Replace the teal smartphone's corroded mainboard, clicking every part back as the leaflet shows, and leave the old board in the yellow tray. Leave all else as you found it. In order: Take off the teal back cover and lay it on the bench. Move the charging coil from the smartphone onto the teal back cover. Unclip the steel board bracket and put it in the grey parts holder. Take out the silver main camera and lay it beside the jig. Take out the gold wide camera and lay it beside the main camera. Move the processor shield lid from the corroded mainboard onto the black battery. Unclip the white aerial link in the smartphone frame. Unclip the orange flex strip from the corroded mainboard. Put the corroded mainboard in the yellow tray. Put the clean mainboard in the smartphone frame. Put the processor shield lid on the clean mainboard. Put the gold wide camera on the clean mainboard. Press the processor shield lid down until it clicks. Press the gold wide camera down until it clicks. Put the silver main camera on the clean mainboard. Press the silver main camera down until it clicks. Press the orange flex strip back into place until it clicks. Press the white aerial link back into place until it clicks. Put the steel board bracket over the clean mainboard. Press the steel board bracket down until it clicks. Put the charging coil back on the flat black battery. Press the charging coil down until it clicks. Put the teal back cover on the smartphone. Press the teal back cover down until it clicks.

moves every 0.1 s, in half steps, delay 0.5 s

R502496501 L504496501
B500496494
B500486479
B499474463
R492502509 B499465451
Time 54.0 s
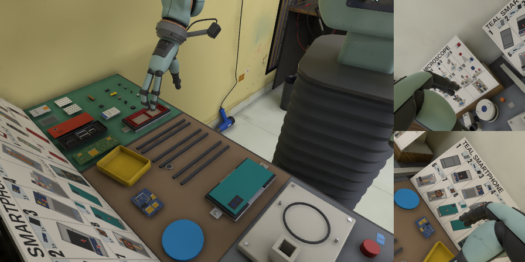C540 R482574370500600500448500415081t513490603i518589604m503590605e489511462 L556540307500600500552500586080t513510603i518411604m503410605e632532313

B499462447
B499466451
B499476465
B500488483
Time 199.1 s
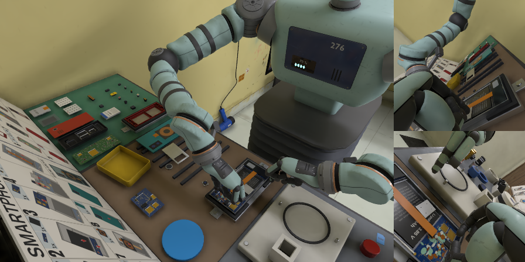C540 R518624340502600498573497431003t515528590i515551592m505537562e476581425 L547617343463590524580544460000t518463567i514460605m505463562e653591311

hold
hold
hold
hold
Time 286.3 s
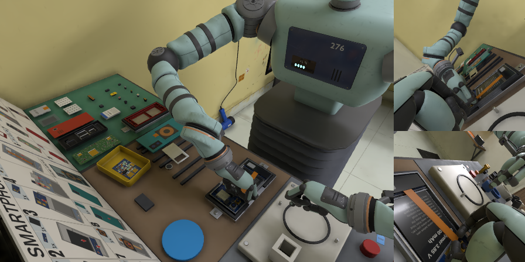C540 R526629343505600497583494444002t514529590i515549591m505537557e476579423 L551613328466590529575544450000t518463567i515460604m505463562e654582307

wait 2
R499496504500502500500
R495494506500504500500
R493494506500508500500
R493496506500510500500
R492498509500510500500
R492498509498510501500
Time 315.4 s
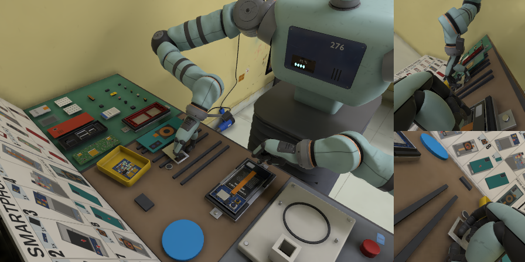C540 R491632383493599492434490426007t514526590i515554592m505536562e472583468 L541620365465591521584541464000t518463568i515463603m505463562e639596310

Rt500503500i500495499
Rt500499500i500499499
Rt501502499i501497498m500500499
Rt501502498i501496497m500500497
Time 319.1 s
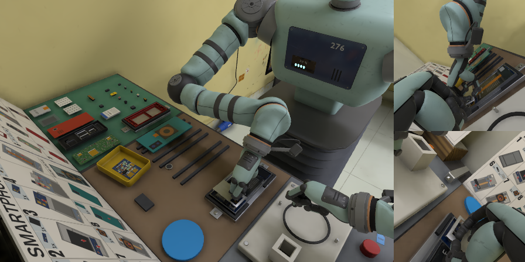C540 R526626343493599492436490424000t515530590i516545591m505537556e490595415 L551613328466590528575544451000t518464568i515463603m505463562e654573304

R501496504 L499496502
hold
hold
R499500502
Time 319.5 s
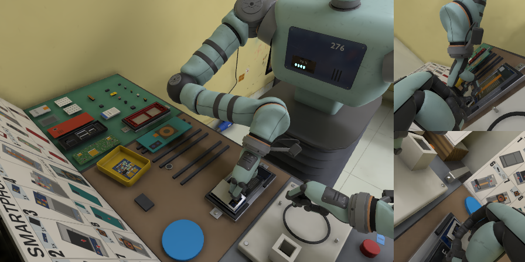C540 R526626343493599492436490424000t514531590i515546593m505538555e490595415 L551613328466590528575544451000t518464568i515463603m505463562e654573304

R499504504
R501508504
R501508502
hold
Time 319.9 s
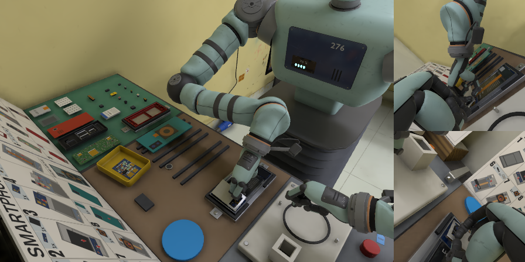C540 R526626343493599492436490424000t514531590i516545593m505538555e490595415 L551613328466590528575544451000t518464568i515463603m505463562e654573304

hold
hold
Rt500502499i500498499
Rt500501500i500499500
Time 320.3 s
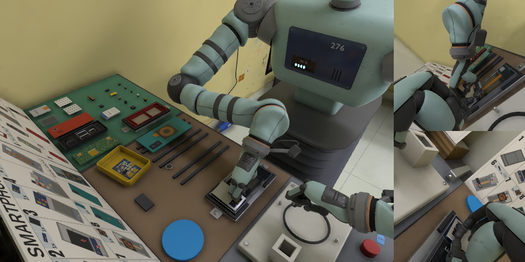C540 R526628343493599492436490424000t515531590i516545592m505538555e490596416 L551613328466590528575544451000t518464568i515463603m505463562e654573304

Rt500499500i500501500
Rt500498500i500502500
Rt500497500i500503500
Rt500496500i500504500
Ri499505500
Rt500499500i499505500
hold
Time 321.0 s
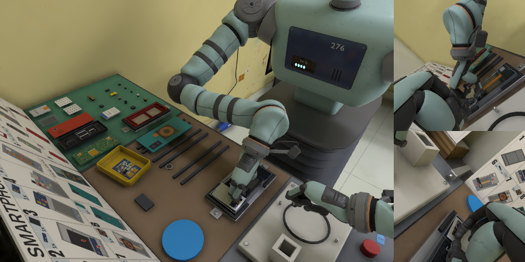C540 R526628343493599492436490424000t514530590i516545592m505538555e490596416 L551613328466590528575544451000t518464568i515463603m505463562e654573304

hold
hold
Ri500499500
hold
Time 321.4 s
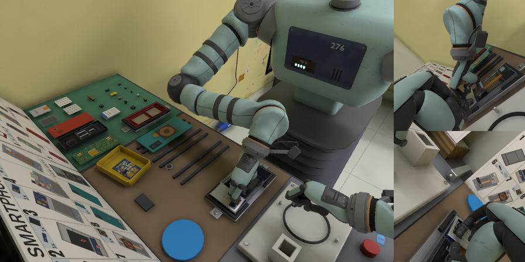C540 R526628343493599492436490424004t514527590i516549592m505538555e490596416 L551613328466590528575544451000t518464568i515463603m505463562e654573304

hold
R501492504
R501488504
R499484502500498500500i500501500m500499503
R499480504500494500500m500500505
R496482507500484500500m500500505
R491486511500472500500m500500504
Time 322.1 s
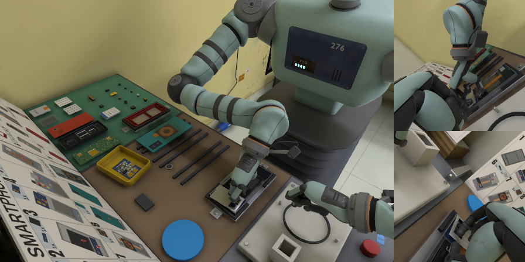C540 R526628343493599492436490424005t514527590i515551592m505538555e490596416 L551613328466590528575544451000t518464568i515463603m505463562e654573304

R489488513501468498500m500500503
R489488513501468498500e463466529
R489488512500468500500
R491488511500472500500m500500501
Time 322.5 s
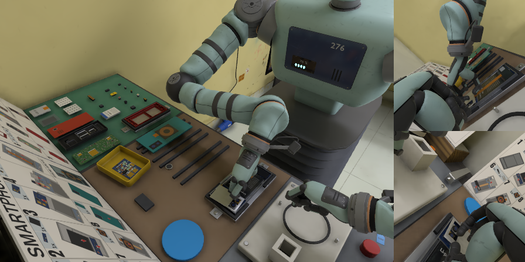C540 R526625343494599492439490422005t514527590i515552592m505537558e489595416 L551613328466590528575544451000t518464568i515463603m505463562e654573304

R494490508501484498500
hold
hold
hold
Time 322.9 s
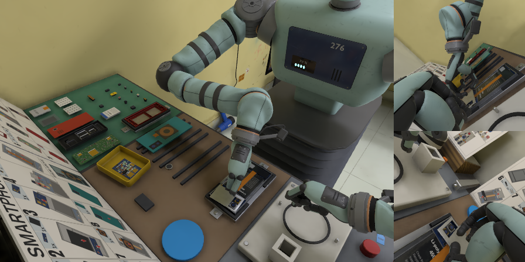C540 R523623346496600491462490408005t514527590i515552592m505537562e480587423 L551613328466590528575544451000t518464568i515463603m505463562e654573304

R505506496498512501500t500499500i499502500
R510512491498526501500
R513514486499532502500i500501500
R513514486499532502500
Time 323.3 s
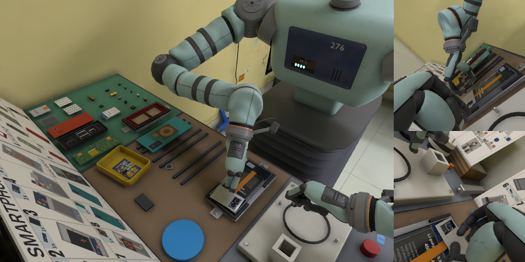C540 R522622347497600492468491405005t514527590i515552592m505537562e478585426 L551613328466590528575544451000t518464568i515463603m505463562e654573304

R509514493498522501500
R506510498498512501500
R502508501
R501508502
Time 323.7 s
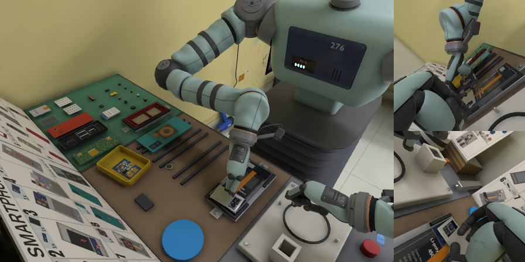C540 R524625344496600492454491412007t514526590i515554592m505537562e482590421 L551613328466590528575544451000t518464568i515463603m505463562e654573304

hold
R501500502
hold
hold
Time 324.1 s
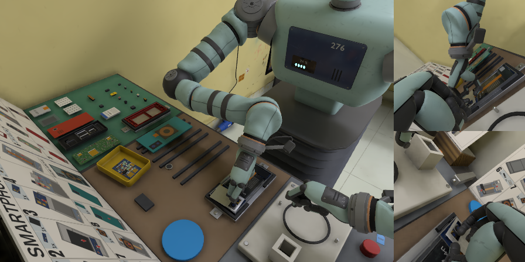C540 R525628343494599491444490418007t514526590i515554592m505537562e487594418 L551613328466590528575544451000t518464568i515463603m505463562e654572304

Rt501503500i500498500
Rt500505500i500495500
hold
Rt500503500i500495500
Rt500502500i500496500
Rt500502500i500496500
Rt500502500i500496500
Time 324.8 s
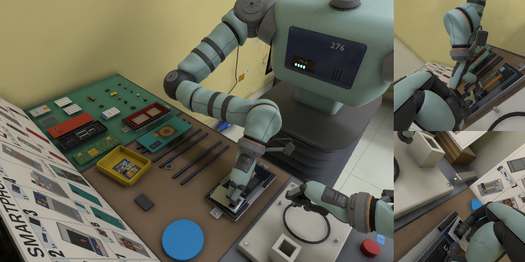C540 R525629343494599491444489418006t514526590i515553591m505537562e487594418 L551613328466590528575544451000t518464568i515463603m505463562e654573304

Rt500499500i500499500
Rt500501499i500498499m500500499
Rt500502498m500500497
Rt501503498i501498499
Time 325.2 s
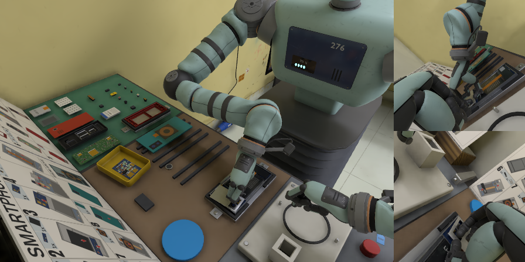C540 R525629343494599491444489418000t514531590i515548591m505537562e487594418 L551613328466590528575544451000t518464568i515463603m505463562e654573304

Rm500500497
Rm500500497
Rt500503499
Rm500500497
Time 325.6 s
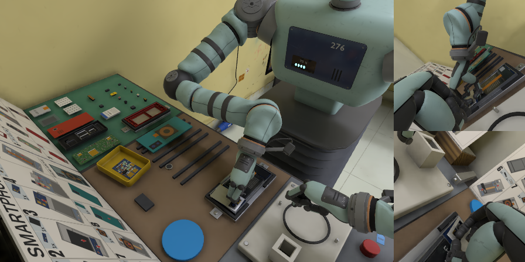C540 R525629343494599491444489418000t514531591i516547591m505537562e487594418 L551613328466590528575544451000t518464568i515463603m505463562e654573304

hold
R501494502
R501492502
R501490502
R499490502
R499492502
hold
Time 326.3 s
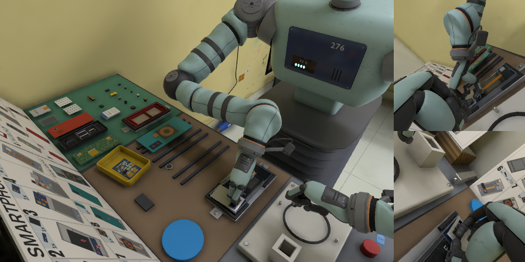C540 R525629343494599491444490417000t515531590i516547591m506537556e487594418 L551613328466590528575544451000t518464568i515463603m505463562e654573304

hold
hold
R501492504495502504500
R503490503491502507500
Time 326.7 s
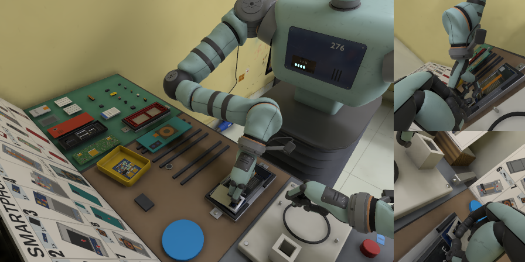C540 R525627343494599491445490417000t515532590i516547591m506537556e487594418 L551613328466590528575544451000t518464568i515463603m505463562e654573304

R507494502495510506500e511506488
R507496502499518502500
R506498500498514501500
hold
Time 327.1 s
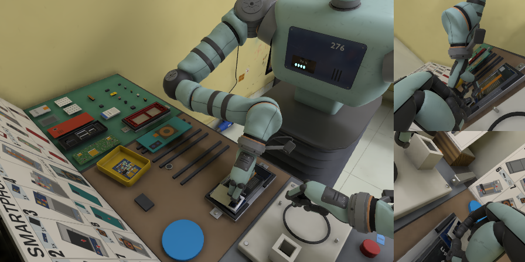C540 R525627343493599490444488418000t515532590i516547591m506537556e487594418 L551613328466590528575544451000t518464568i515463603m505463562e654573304

hold
hold
R499498504
R500502506
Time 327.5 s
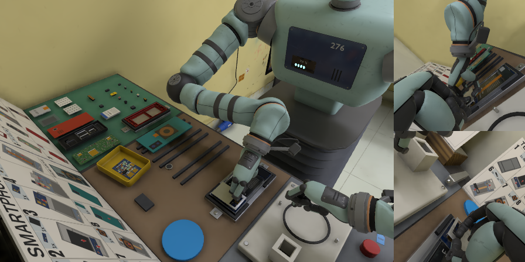C540 R526626343490599488438485423000t515532590i516547591m506537556e489595416 L551613328466590528575544451000t518464568i515463603m505463562e654573304

R500504506
R499504504
R501502502
hold
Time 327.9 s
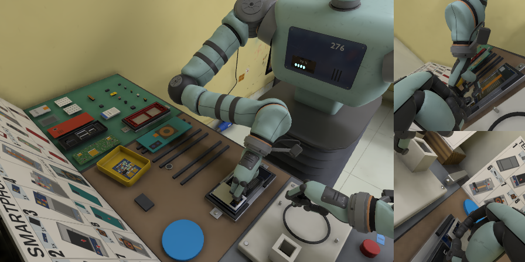C540 R526626343490599488437484424000t515532590i516547591m506537556e490596416 L551613328466590528575544451000t518464568i515463603m505463562e654573304

hold
hold
R501498504500502500500
R501498502500504500500
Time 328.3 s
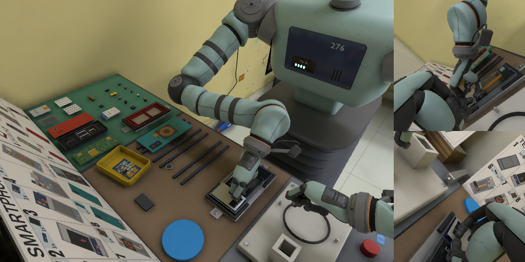C540 R526628343490599488437484424000t515532590i516547592m506537556e490597417 L551613328466590528575544451000t518464568i515463603m505463562e654573304

R501500502t501502499i500496498
hold
hold
hold
Rt500501499i500498499
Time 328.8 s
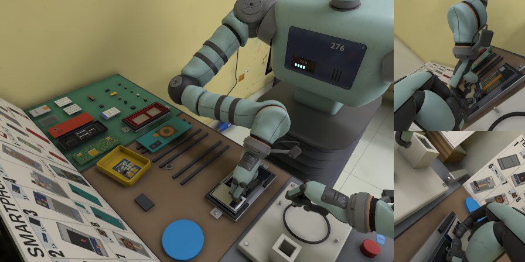C540 R526628343489599488437484424000t515532590i516547592m506537556e490597417 L551613328466590528575544451000t518464568i515463603m505463562e654573304

Rt500501500i500501500
Rt500499500
Rt500498500i500502500
Rt500497500i500503500
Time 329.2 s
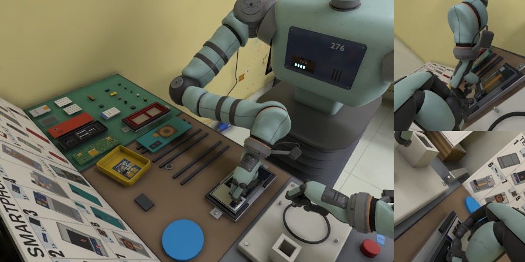C540 R526628343489599488436484425000t515531590i516547591m506537556e491598417 L551613328466590528575544451000t518464568i515463603m505463562e654573304

Rt500497500i499504500m500500502
Rm500500504
Rt500498500m500500505
hold
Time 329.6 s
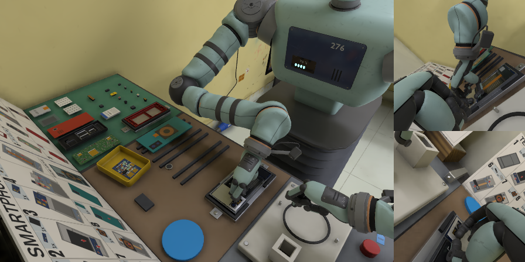C540 R526628343489599488436484425000t514531590i516548591m506537556e491598417 L551613328466590528575544451000t518464568i515463603m505463562e654573304

hold
Rm500500501
Rm500500501
hold
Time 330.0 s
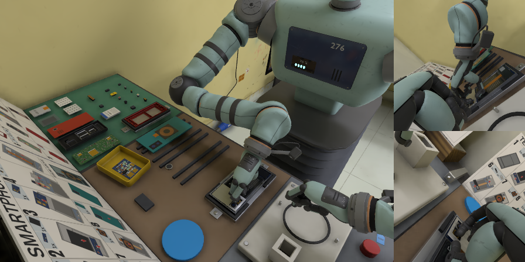C540 R526628343489599488436484425003t514528590i515551591m506537557e491598417 L551613328466590528575544451000t518464568i515463603m505463562e654573304

R501496502
R501492502
R499484504
R499480504502496499500m500500501
R495480506502488499500
R493484510504476499500
R489488513505470496500
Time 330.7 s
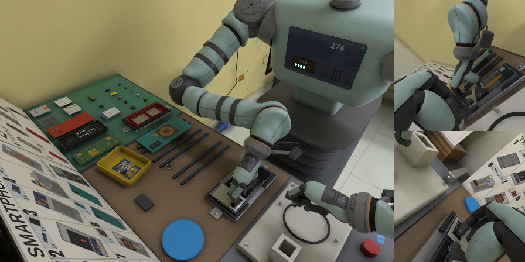C540 R526628343489599488436484425005t514527590i515552591m506537561e491597416 L551613328466590528575544451000t518464568i515463603m505463562e654573304

R487488512505468494500e458460527
R489486512503468497500e460462528
R491486511503468497500
R492490509503476497500
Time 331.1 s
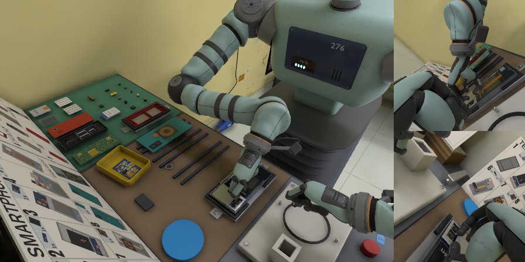C540 R526625344490599489441486421005t514527590i515552591m506537562e487594418 L551613328466590528575544451000t518464568i515463603m505463562e654573304

R495494506501490498500
hold
hold
R496494516500486500500
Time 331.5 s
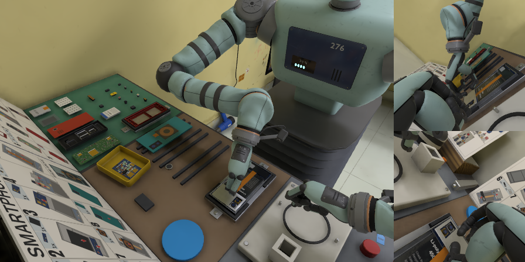C540 R523623346495599491462490408005t514527590i515552591m506537562e479587424 L551613328466590528575544451000t518464568i515463603m505463562e654573304

R489492528502472499500
R485492535502468499500
R483492536502466499500 L497498505
R485492535502464499500 L484502511500498500500
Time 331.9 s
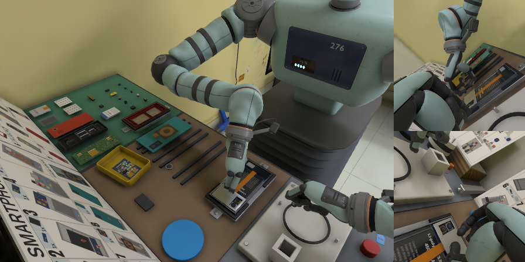C540 R522622347497600492469491405005t514527590i515552591m506537562e478585426 L551613328466590528575544451000t518464568i515463603m505463562e654573304

R489494534502466499500 L468504518500494500500
R491494534501466498500 L445510526499490498500
R494494531502464499500 L427514536499488496500
R498496528502466499500 L416516541497486497500e411498482
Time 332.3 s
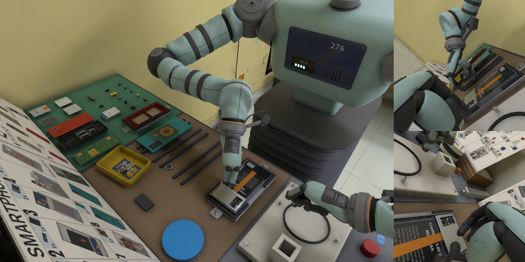C540 R520622351498600492485492402005t514527590i515552591m506537562e474582433 L551613328466590528575544451000t518464568i515463603m505463562e654573304

R499498525502466499500 L412516542498484499500e404492486
R501498525500464500500 L419516538498486499500
R503498526500464500500 L437516533498488499500
R505498526502466499500 L462522519
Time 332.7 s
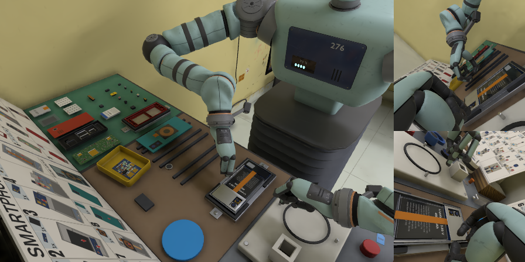C540 R518620359501600493515493401005t514527590i515552591m506537562e468575445 L541615332466590527578543455000t518464568i515463603m505463562e643575301

R505498524502466499500 L486526508
R505498524502466499500 L499522502
R506498521502470499500 L502512501
R504496513500482500500 L503508503
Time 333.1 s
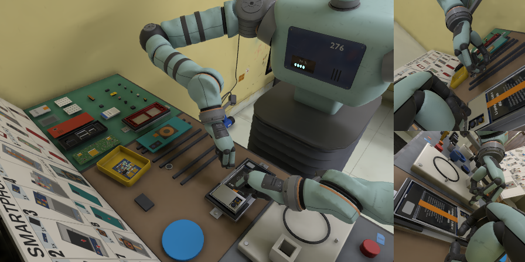C540 R518621365502600494541494409005t514527590i515552591m506537562e467570450 L523620340466591522583541462000t518464568i515463603m505463562e624575300

L504508501
L504510501
L504514501
L504518501i499499500
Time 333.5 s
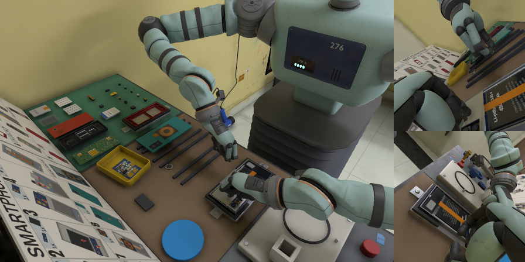C540 R518621370503600496560494420005t514527590i515552591m506537562e466567452 L520625342465591521584540464000t518464568i515463603m505463562e622578301

L504520501i499498501
L504520501
Li499498501
Li499498501
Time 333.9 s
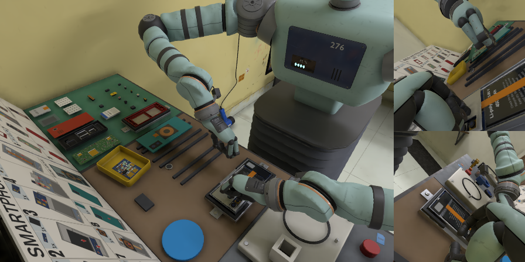C540 R519620371504600496566494425005t514527590i515552591m506537562e466566453 L520626342464591521584541464000t518464568i515462604m505463562e622579301

hold
L496516501
L496514501i500501500
L496510501
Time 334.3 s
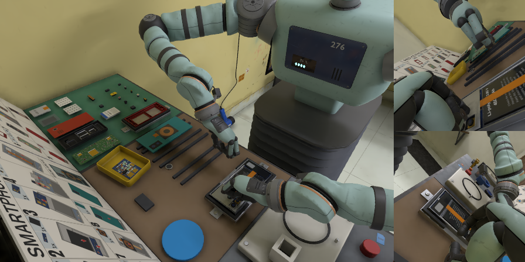C540 R519621371504600496566494425005t514527590i515552591m506537562e466566452 L521626342464591522583542464000t518463568i514459605m505463562e623579301

L497508503
R500498500 L497504503
L497502503
L497498503
L499496502
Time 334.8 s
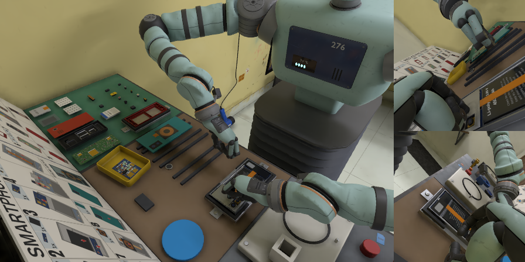C540 R519621371504600496566494425005t514527590i515552591m506537562e466566452 L521626342464591522584542464000t518463567i514459605m505463562e623579301

L499494502
L501488504
L512476507501498502500
L530468510i500499500
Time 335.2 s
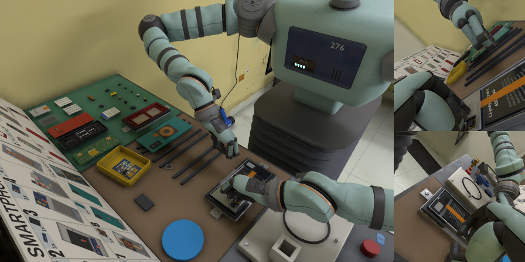C540 R519621371504600496566494425005t514527590i515552591m506537562e466566452 L520626342465591521584541464000t518463567i515461604m505463562e622579301

L560474520501496502500i500499500
L586484531501492502500i500499500
L600490536501492504500i500499501
L597492534501492504500
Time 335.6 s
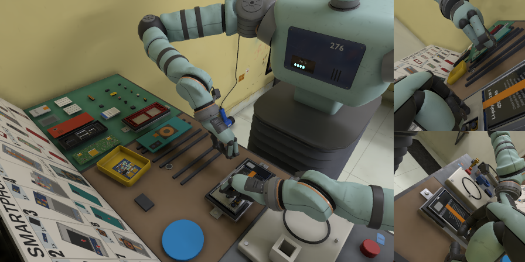C540 R518621371504600496566494425005t514527590i515552591m506537562e466566452 L520625342465591521584541464000t518463567i514460605m505463562e622578301

L577494528502494501500
L556496521
L529498513500498500500
hold
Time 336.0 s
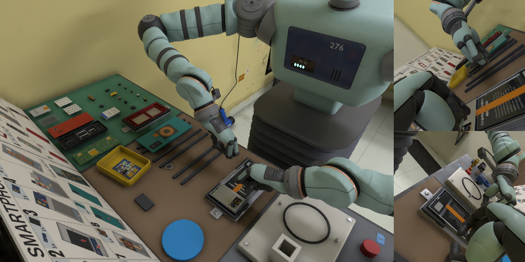C540 R518621371504600496566494425005t514527590i515552591m506537562e466566453 L532620346463591520585542467000t518463567i515461604m505463562e635579302

hold
hold
L502496501
hold
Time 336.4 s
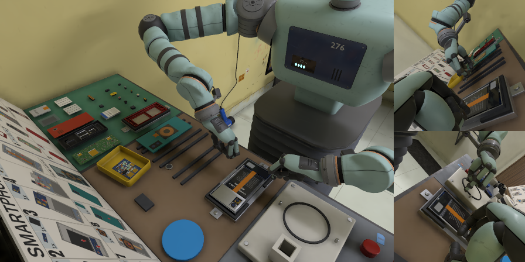C540 R519621371504600496566494425005t514527590i515552591m506537562e466566453 L549619351460590519585544472000t518463567i515460604m505463562e653582307

R504498501501506502500t500494500i499506500 L503496495500504500500
R513498501501520502500t499489501i498511500 L503494480500508500500
R516498499500524500500t499489501i499511500e500500492 L502492472502510499500
R515498500500520500500e500502492 L502490472502512499500
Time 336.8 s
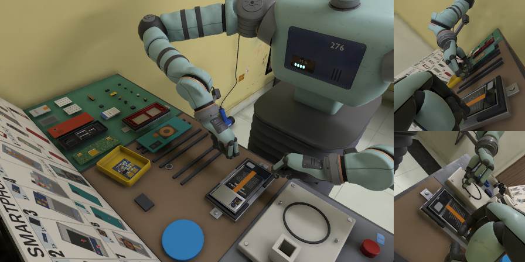C540 R519621371504600496566494425005t514527590i515552591m506537562e466566452 L549619351460590518585544472000t518463567i515460604m505463562e653582307

R511498501500518500500t500497500 L502488472500514500500e472408475
R511498501500516500500t500499499 L502490464498508499500e479428485
R511498501500516500500 L502490462498506499500e499478498
R515498500500522500500 L501486454500516500500e519532509
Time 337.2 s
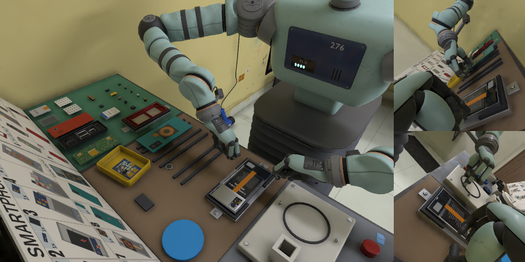C540 R520621371503600496561495421012t514522591i514557592m506537562e466566452 L550618349461590519585544469000t518463567i515460604m505463562e653577305

R520498498502530501500 L504480443502522501500
R522498498502534501500 L506480448502520501500
R520498496500536500500 L504486463501514502500
R520498496500536500500 L499492484
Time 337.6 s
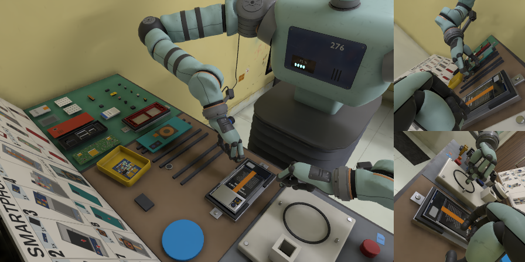C540 R522621370502600496548495412022t514516591i514564591m506537562e467568451 L550617341463590522582543463000t518463567i515460604m505463562e650560301

R520498498501534502500 L499494498
R522498498501534502500
R524500495500534500500
R526502495500536500500
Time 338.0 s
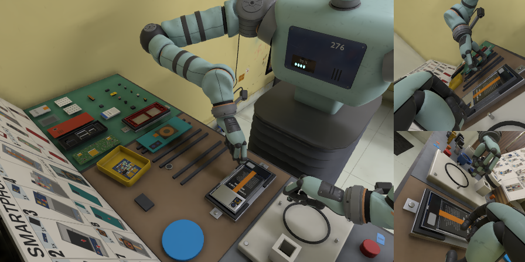C540 R526621370501600497526497404022t514515590i514564591m506537562e468574447 L551613330466590528576544452000t518463567i515460605m505463562e653566302

R526502495500536500500 L501498502
R523502493501534502500
R523504493502534501500
R525504493502536499500
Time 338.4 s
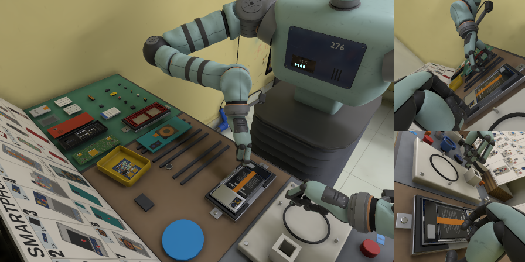C540 R530621369500600497503497400022t514515590i514564591m506537562e471579440 L551613328466590529575544451000t518463567i515460605m505463562e653566302

R525504493500536500500
R523502493501534502500e535514448
R519502494501530502500
R513500496500518500500
